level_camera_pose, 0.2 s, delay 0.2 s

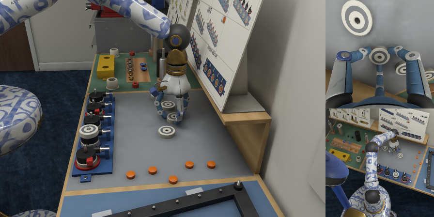R 43 462 778, 0 100 -1, -27 1 96, 44, tips 0 -30 146, 25 14 146, -27 15 146. Base. Camera 479, 1 49 87, 100 -1 0
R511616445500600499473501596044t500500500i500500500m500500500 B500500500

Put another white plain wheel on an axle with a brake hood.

R502609445500600499477501597029t500515494i481489492m519489492
